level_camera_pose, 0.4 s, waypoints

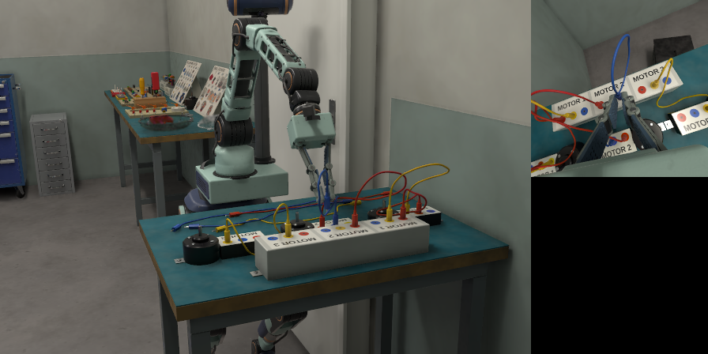R 121 368 1211, 15 82 -55, -97 2 -23, 11. Base. Camera 1333, -1 26 97, 100 2 0
R530592553515582445403502477011 B500500500

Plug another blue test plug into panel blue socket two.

R530598550515579440403500475000
